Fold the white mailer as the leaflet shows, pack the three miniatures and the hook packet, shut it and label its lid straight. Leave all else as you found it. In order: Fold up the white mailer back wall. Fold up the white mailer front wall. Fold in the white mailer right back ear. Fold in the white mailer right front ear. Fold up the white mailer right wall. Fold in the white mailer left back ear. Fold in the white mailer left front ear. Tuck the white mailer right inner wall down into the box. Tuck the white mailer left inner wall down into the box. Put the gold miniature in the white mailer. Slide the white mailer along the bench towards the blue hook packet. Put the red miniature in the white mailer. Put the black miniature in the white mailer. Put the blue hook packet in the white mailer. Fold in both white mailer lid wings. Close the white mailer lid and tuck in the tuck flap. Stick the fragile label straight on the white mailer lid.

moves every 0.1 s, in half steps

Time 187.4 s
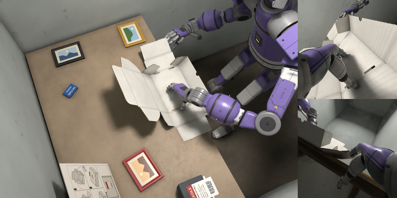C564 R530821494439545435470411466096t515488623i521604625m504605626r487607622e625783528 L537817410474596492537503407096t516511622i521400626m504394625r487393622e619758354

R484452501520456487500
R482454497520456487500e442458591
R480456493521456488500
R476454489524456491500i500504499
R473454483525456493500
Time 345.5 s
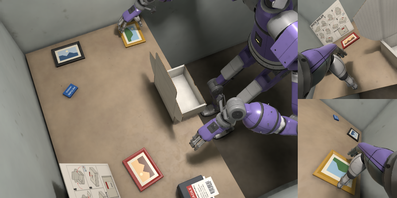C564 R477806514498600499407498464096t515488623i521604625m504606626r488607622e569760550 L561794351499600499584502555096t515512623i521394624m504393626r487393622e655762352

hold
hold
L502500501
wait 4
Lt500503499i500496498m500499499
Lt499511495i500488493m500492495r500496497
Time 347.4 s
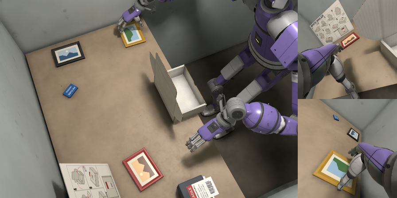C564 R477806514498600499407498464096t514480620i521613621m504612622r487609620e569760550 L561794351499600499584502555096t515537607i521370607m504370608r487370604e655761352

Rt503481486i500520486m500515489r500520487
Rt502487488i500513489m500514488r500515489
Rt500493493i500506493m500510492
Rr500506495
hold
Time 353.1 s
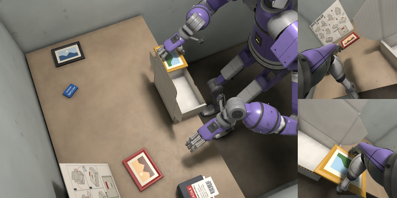C564 R530793453496600498407495463096t516480619i521611622m504611624r488611619e579782525 L561794352499600499584502555096t515537607i521370607m504370608r487370604e655761352

R537498400
R528498406
R521500408
R518502409498498499500
R516500412e490498423
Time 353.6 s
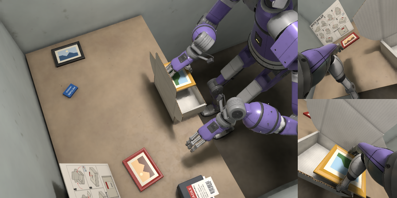C564 R537793429496600498408495462096t516480619i521611622m504611624r488611619e578786500 L561794351499600499584502555096t515537607i521370607m504370608r487370604e655761352

R516500412
R513500432
R507498468
Rt497517504i499486504m501492501r500498501
R500500503
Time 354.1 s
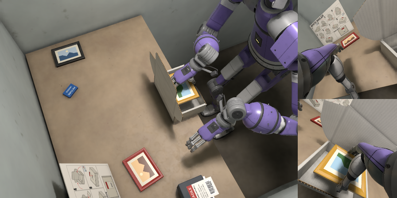C564 R540793413496600498408495462096t515480619i521611622m504611624r488611619e577785487 L561794351499600499584502555096t515537607i521370607m504370608r487370604e655762352

hold
Rr500496501
hold
R500500503
hold
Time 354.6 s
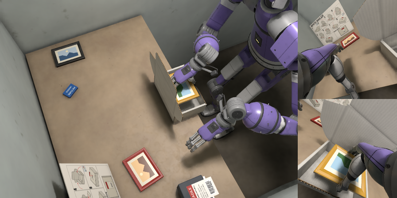C564 R540794413496600498408495461096t515481619i521611621m505611623r488611619e577785488 L561794351499600499584502555096t515537607i521370607m504370608r487370604e655762352

hold
R500498500502500501500
hold
R501504498t499516504i499485505r500497501
R500524500
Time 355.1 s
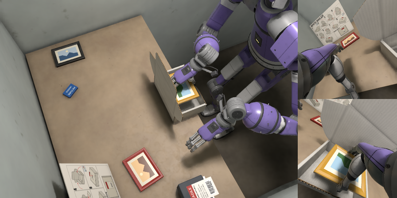C564 R540795413495600498408495461096t515481619i521612621m505611623r488611619e577785488 L561794351499600499584502555096t515537607i521370607m504370608r487370604e655762352

R500548500
R500560500
R500564500
R500564500
R502560501e510504520
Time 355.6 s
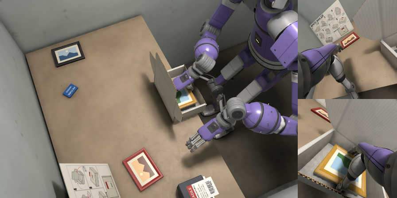C564 R540812413496600499408495461096t515481619i521612622m505611623r488611619e582787493 L561794351499600499584502555096t515537607i521370607m504370608r487370604e655762352

R502544501e504502515
R500530500
R500516500
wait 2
R500502500t503513504i499489504m500494501
Rt499504501i500496501m500498500r500499500
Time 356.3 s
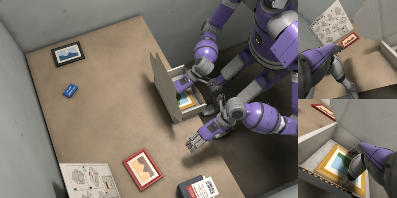C564 R540817413496600498408496461096t516480619i521612621m504611623r488611619e583788496 L561794352499600499584502555096t515537607i521370607m504370608r487370604e655762352

Rt500499500i500500499m500501500r500501500
Rt499499499i500501499m500501499r500501499
Rt499498498i500502499m500502498r500502499
Rt500498498i500502499m500502498r500503498
Rt500496497i500506496m500506496r500506496
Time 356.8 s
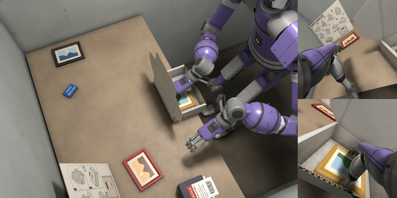C564 R540817413496600498408495461096t515477617i521615619m504614621r487615617e583788496 L561794351499600499584502555096t515537607i521370607m504370608r487370604e655762352

Rt498496497i500505496
Rt500498499i500503498
hold
Ri500499500
hold
Ri500499500m499502498
Rt500497498m499503498
hold
R500498500
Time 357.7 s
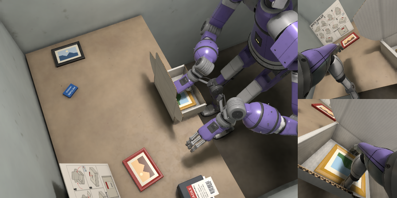C564 R540817413496600498408495461096t515477616i521618617m504617618r487619614e583788496 L561794351499600499584502555096t515537607i521370607m504370608r487370604e655762352

R499486502i500501500
R498474499t500501501i500499501m500501500
R495470496t500506503i500496502m500499501
R490472493t500509504i500494503m500497501
R482482487t500497498i500501499m500502499
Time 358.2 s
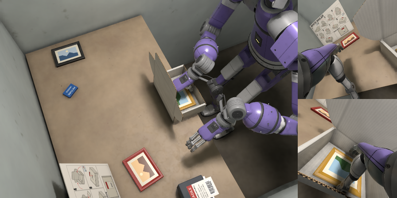C564 R539812413495600498408495461096t515480618i521615618m504616619r487619614e581787494 L561794351499600499584502555096t515537607i521370607m504370608r487370604e655762352

R474492481501498498500t500494497m500504498
R471498479m501505498
R471500479500498500500m501504499
R472500477
R474500478499498502500
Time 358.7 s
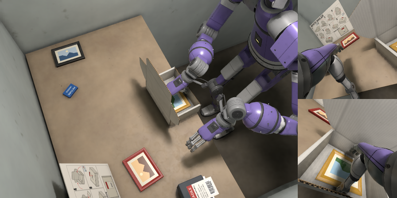C564 R532811408496600499408496460096t515476616i521617617m504619618r487619614e577785487 L561794351499600499584502555096t515537607i521370607m504370608r487370604e655762352

R484500488m500501500
R495500496500498500500
hold
hold
R502500491500512500500
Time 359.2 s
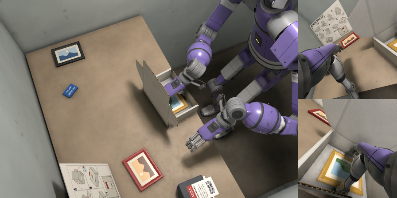C564 R529811406496600499409496459096t515476616i521617617m504619618r487619614e575784486 L561794352499600499584502555096t515537607i521370607m504370608r487370604e655762352

R502500484500524500500m500499500
R502500487500518500500
hold
hold
hold
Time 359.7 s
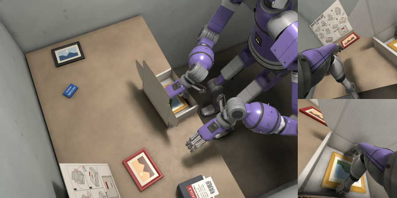C564 R530811403496600499405496470096t515476616i521617617m504618618r487619614e577784481 L561794352499600499584502555096t515537607i521370607m504370608r487370604e655762352

hold
B501500501
B502500501
B504500500
R500500500 B506500500
